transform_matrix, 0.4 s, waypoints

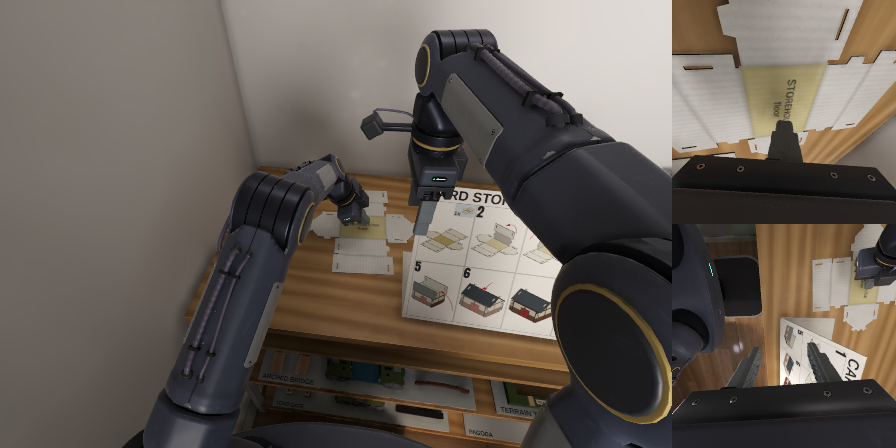R 429 -85 302, -4 0 -100, 100 5 -4, 60. L 670 -7 35, 24 -44 -86, 97 5 25, 0. Base. Camera 53 8 654, 69 7 -72, 11 -99 0
right matrix: -0.046 0.998 -0.041 0.429 0.999 0.046 -0.001 -0.085 0.001 -0.041 -0.999 0.302; gripper: 0.060
left matrix: 0.070 0.968 0.242 0.670 0.896 0.045 -0.442 -0.007 -0.439 0.248 -0.864 0.035; gripper: 0.000
base: 0.000 0.000 0.000

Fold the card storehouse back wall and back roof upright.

right matrix: -0.046 0.998 -0.043 0.458 0.999 0.046 -0.002 -0.061 0.000 -0.043 -0.999 0.269
left matrix: 0.072 0.968 0.241 0.666 0.895 0.044 -0.444 0.001 -0.440 0.247 -0.863 0.014
